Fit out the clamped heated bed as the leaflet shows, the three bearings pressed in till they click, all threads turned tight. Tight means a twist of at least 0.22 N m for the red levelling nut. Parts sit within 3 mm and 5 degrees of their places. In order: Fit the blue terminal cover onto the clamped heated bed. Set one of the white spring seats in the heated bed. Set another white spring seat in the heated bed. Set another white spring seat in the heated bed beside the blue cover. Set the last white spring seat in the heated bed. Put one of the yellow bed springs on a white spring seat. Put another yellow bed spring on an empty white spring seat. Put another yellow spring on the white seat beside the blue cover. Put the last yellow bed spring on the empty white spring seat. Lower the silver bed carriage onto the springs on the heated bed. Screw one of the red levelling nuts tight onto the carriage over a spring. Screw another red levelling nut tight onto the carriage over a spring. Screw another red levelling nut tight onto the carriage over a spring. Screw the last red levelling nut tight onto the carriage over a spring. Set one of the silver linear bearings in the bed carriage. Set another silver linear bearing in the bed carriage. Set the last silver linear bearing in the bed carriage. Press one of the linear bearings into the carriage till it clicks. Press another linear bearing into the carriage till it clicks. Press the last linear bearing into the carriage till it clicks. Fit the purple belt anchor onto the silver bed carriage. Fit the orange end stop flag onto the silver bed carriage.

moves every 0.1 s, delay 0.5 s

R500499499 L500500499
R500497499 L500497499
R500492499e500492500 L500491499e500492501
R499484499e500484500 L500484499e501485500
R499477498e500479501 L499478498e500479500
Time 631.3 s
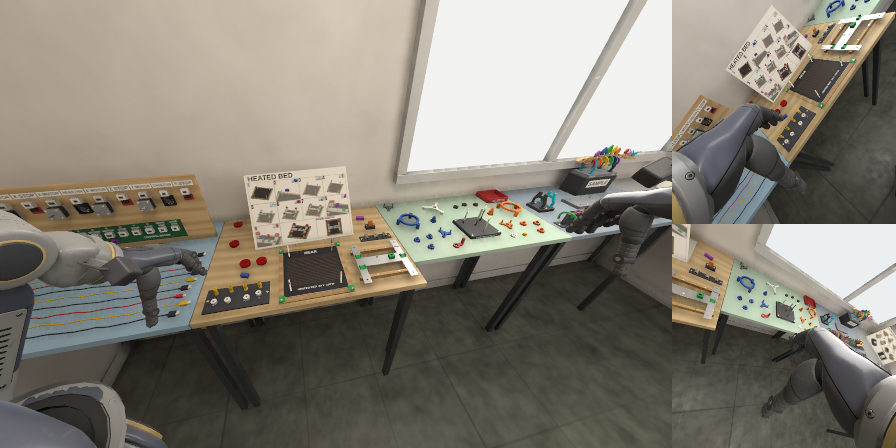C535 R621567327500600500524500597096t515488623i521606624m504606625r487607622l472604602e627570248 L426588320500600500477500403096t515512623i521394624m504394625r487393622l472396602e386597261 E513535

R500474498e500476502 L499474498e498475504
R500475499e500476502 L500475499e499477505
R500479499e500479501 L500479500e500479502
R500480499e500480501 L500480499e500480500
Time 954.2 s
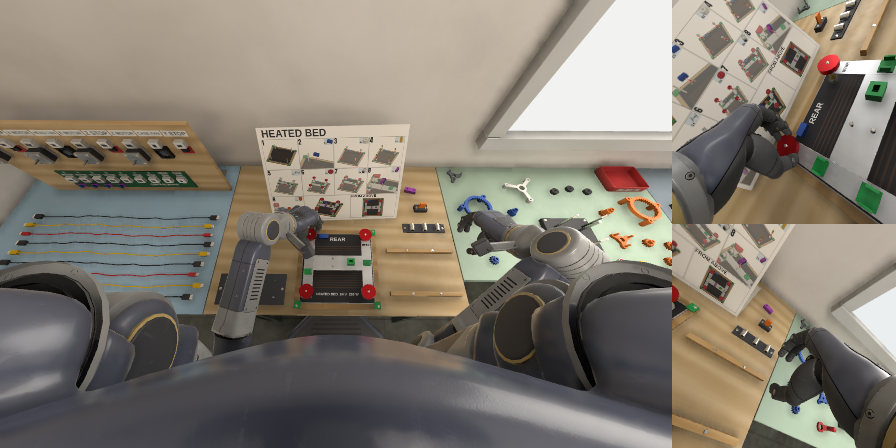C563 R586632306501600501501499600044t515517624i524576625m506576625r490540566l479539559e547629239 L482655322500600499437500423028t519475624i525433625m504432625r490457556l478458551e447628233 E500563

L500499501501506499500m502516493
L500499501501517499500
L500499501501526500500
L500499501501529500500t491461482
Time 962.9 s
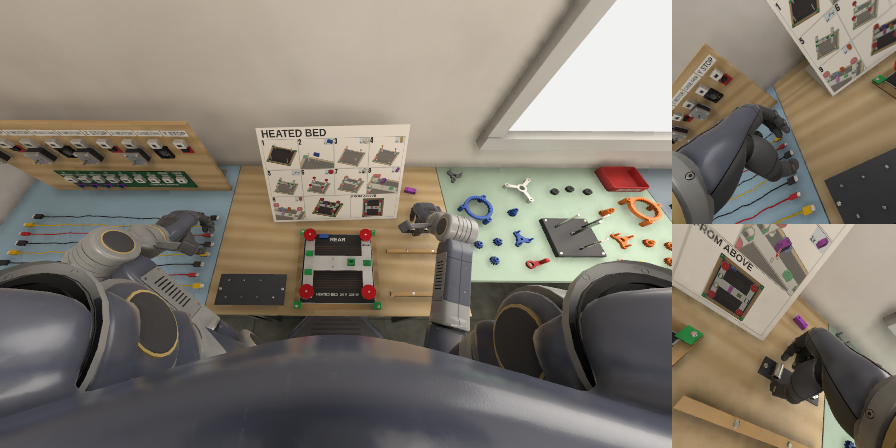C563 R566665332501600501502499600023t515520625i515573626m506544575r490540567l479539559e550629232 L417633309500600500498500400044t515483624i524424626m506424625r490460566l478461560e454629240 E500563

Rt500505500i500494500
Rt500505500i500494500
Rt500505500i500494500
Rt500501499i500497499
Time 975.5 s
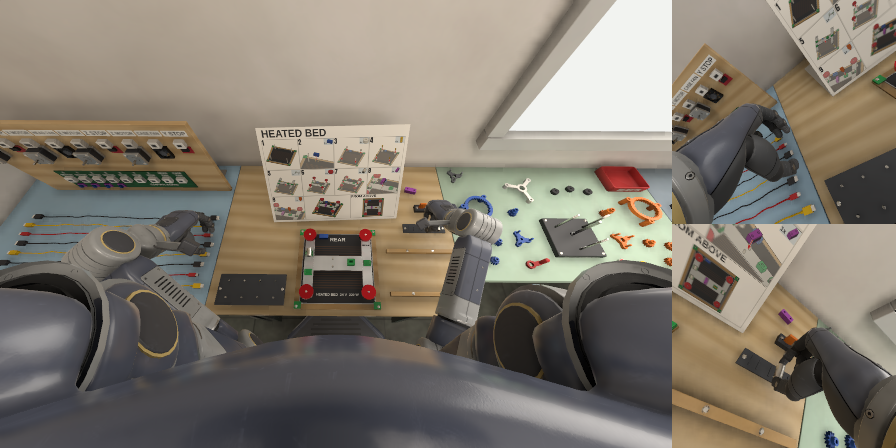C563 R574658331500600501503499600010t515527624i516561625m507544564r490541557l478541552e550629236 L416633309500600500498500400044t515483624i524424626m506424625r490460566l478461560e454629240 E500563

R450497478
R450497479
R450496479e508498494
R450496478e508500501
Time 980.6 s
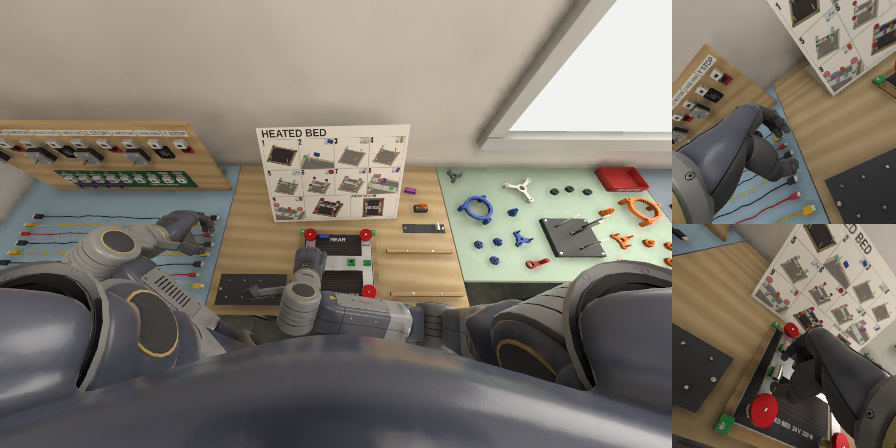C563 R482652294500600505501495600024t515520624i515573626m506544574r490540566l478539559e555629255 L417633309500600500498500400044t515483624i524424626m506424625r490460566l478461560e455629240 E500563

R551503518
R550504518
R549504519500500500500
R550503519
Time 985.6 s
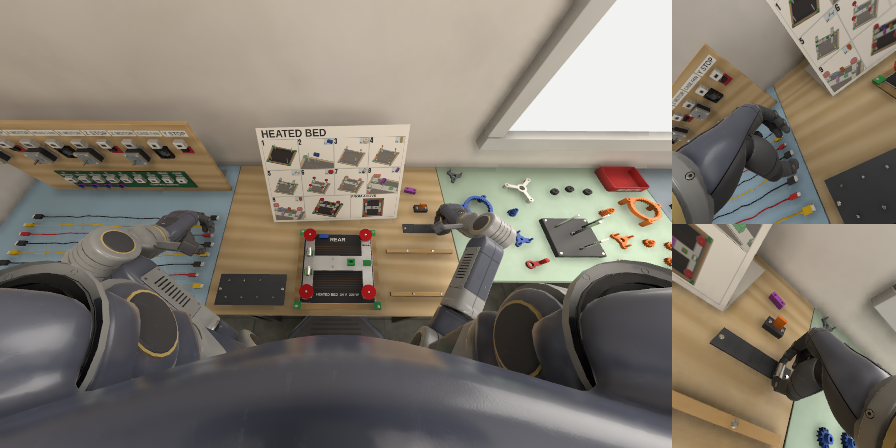C563 R587666332500600501502499600012t515527625i515564626m506544574r490540566l479539559e550630241 L416633309500600500498500400044t515483624i524424626m506424625r490460566l478461560e454629240 E500563

Rm500500497r500500497
Rm500500497l501501498
Ri501488496m500500497r500500497l500500498
R500499499
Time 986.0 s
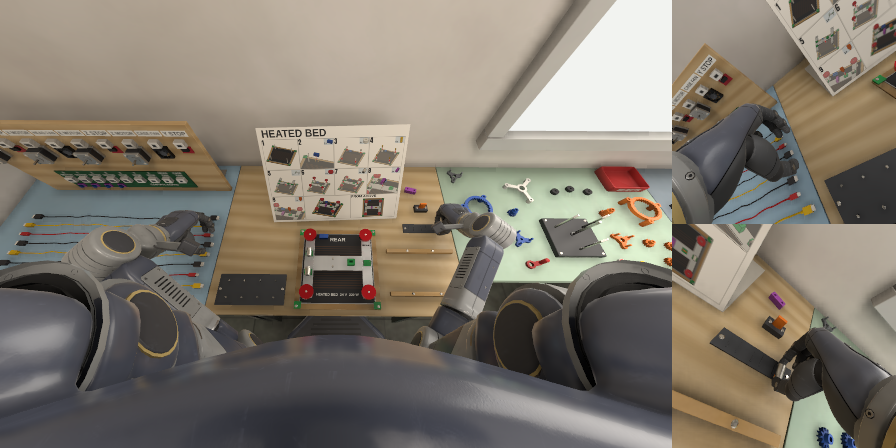C563 R587666332500600500502500600011t515527624i516561625m506544572r490540564l479539557e550630241 L416633309500600500498500400044t515483624i524424626m506424625r490460566l478461560e454629240 E500563

R500495499m500500497r500501497l500500498
R499488498
R493477494
R484469488501500500500m500500497r499501499l500501499
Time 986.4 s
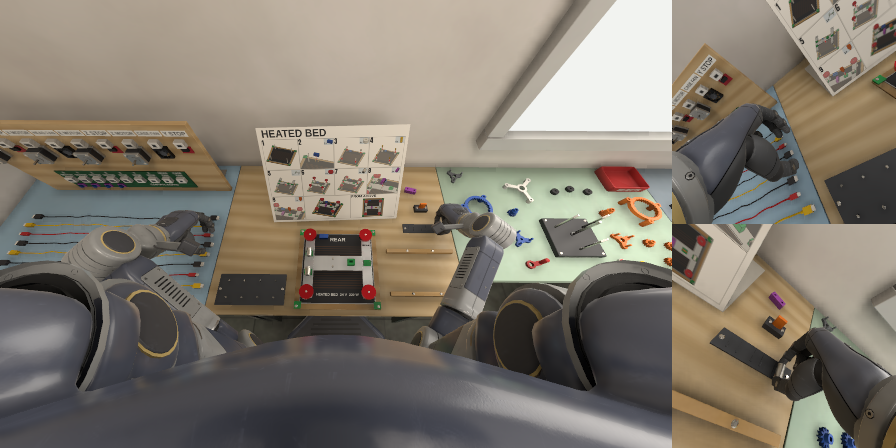C563 R587666332500600500502500600010t515528624i516562626m506544569r490540561l479540555e550630241 L416633309500600500498500400044t515483624i524424626m506424625r490460566l478461560e454629240 E500563

R474466482
R469468478501499500500
R472473480m500501499r500501499l500501499
R478480485501500501500
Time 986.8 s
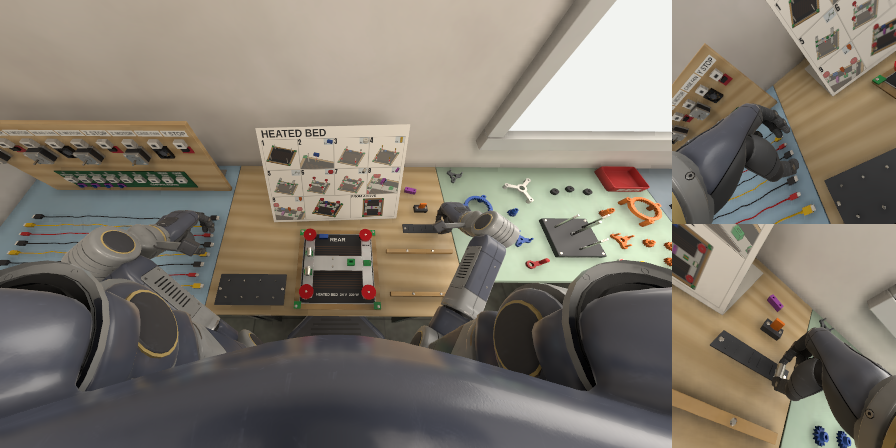C563 R586662331500600500502499600010t515528624i515562626m506544565r490541558l479540553e550630241 L416633309500600500498500400044t515483624i524424626m506424625r490460566l478461560e454629240 E500563

R489490492
R497497497
hold
hold
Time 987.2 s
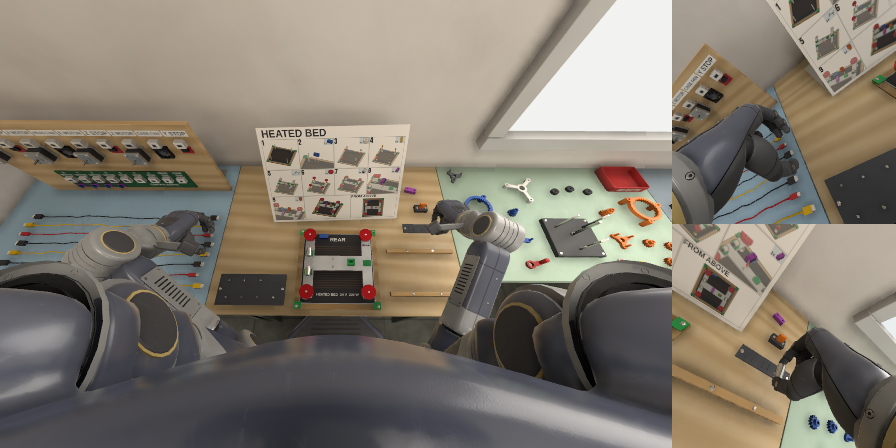C563 R576649325501600502501498600010t515528624i515562626m507544563r490541557l478541552e549629233 L417633309500600500498500400044t515483624i524424626m506424625r490460566l478461560e454629240 E500563

hold
hold
B496500500
B483500500
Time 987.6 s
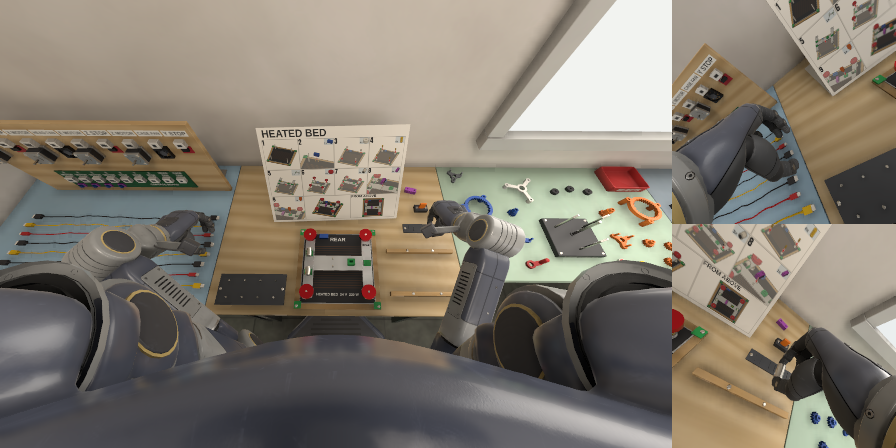C563 R570644321500600503502497600011t515528624i515562626m507545562r490542556l478542551e549628229 L417633309500600500498500400044t515483624i524424626m506424625r490460566l478461560e454629240 E500563

B467500499
B457500499
L500497492 B456500499
B463500499
R500502504 B479500500
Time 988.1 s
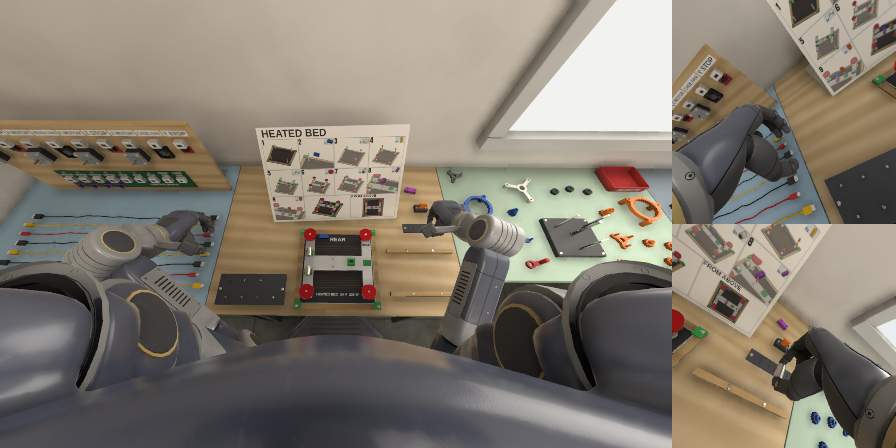C563 R570644321500600503501497600011t515528624i515562626m507545562r490542556l478542551e549628229 L417633309500600500498500400044t515483624i524424626m506424625r490460566l478461560e454629240 E500563

hold
hold
hold
hold
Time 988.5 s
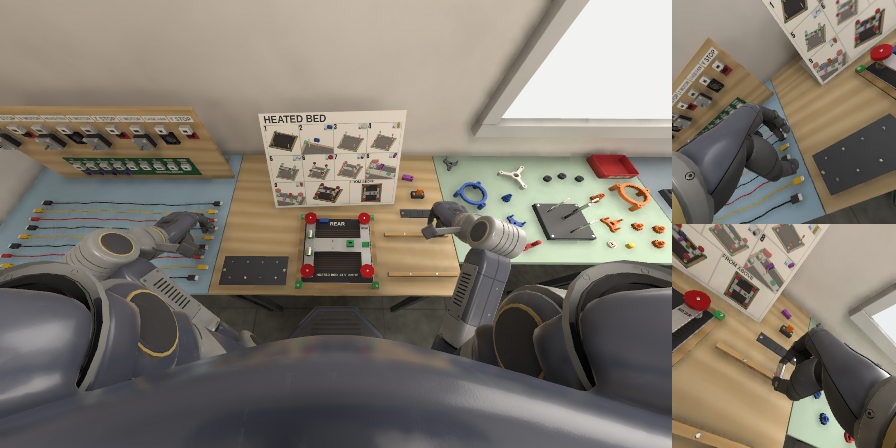C563 R570644321500600504501496600011t515528624i515562626m507545562r490542556l478542551e548628229 L416633308500600500498500400044t515483624i524424626m506424625r490460566l478461560e455629241 E500563

hold
hold
hold
hold
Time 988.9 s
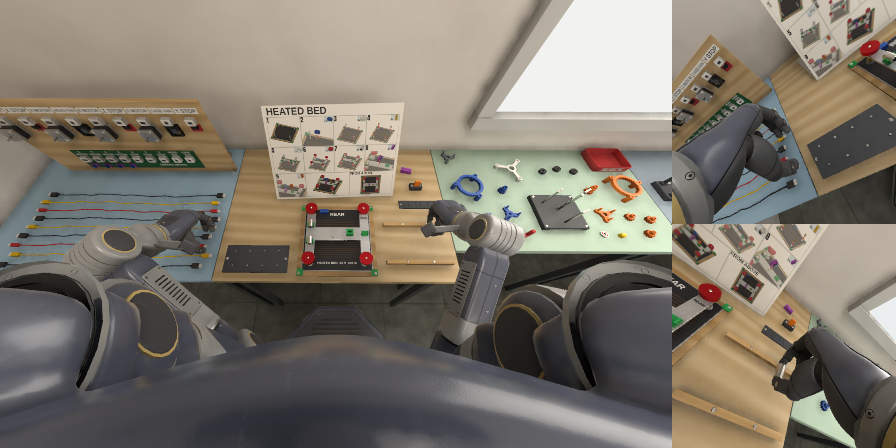C563 R570644322500600503502497600011t515528624i515562626m507545562r490542556l478542551e549628230 L417633309500600500498500400044t515483624i524424626m506424625r490460566l478461560e454629241 E500563

hold
hold
R484500498
R467500498501500500500
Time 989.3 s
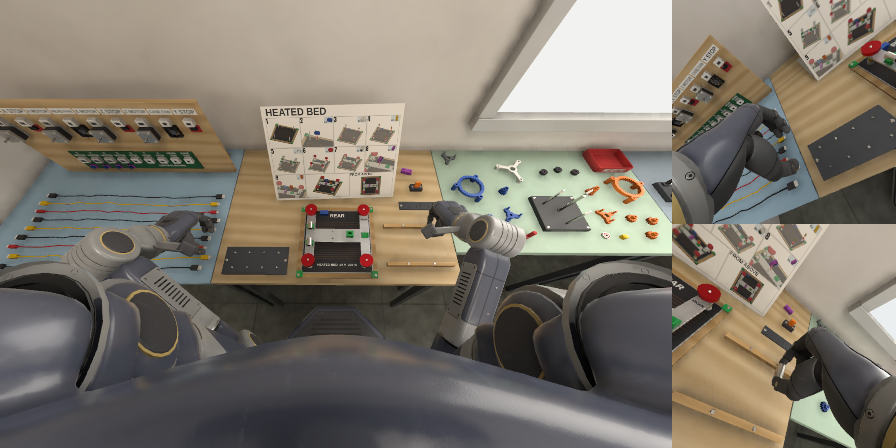C563 R570644321500600503501497600011t515528624i515562626m507545562r490542556l478542551e549628229 L416633309500600500498500400044t515483624i524424626m506424625r490460566l478461560e454629241 E500563

R455501499
R448501500501499500500
R445501500501499500500
R446501500
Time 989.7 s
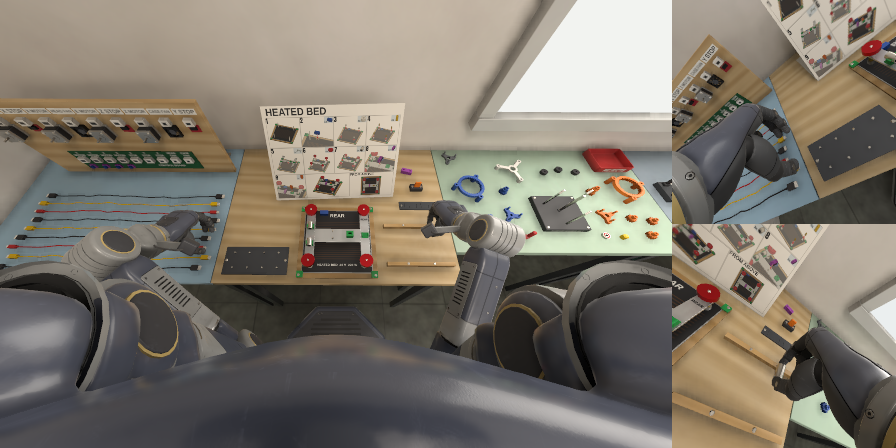C563 R570644321500600503501497600011t515528624i515562626m507545562r490542556l478542551e549628229 L416633309500600500498500400044t515483624i524424626m506424625r490460566l478461560e454629240 E500563

R447503500502500501500
R451504500
R466506499
R483508500
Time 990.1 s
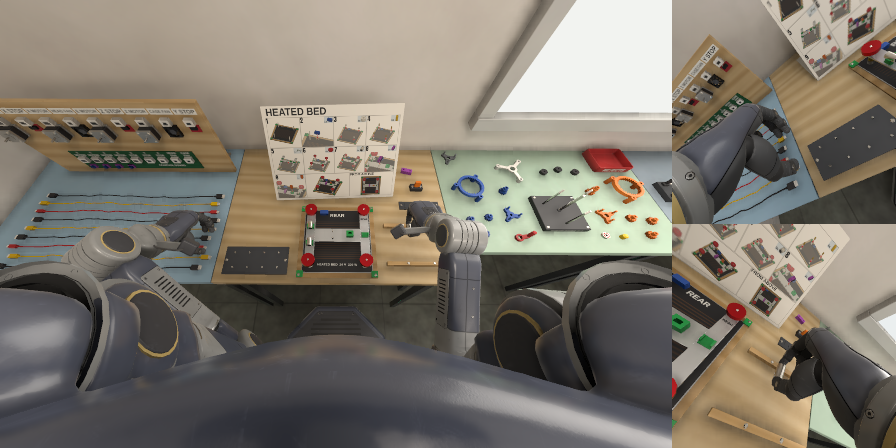C563 R552645322500600504501496600011t515528624i515562626m507545562r490542556l478542551e552626223 L417633309500600500498500400044t515483624i524424626m506424625r490460566l478461560e454629241 E500563

R494509499
R499508499
R500505499
hold
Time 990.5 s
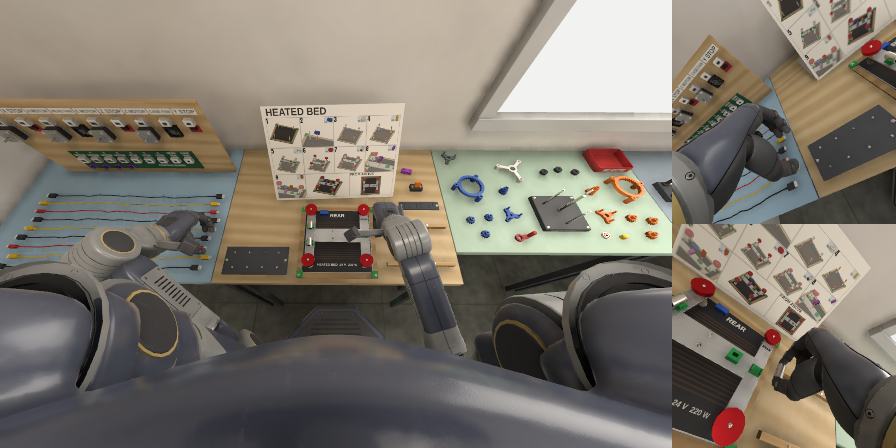C563 R529646322500600506501494600011t515528624i515562626m507545562r490542556l478542551e557627227 L417633309500600500498500400044t515483624i524424626m506424625r490460566l478461560e454629240 E500563

hold
hold
hold
R502501498500499500500
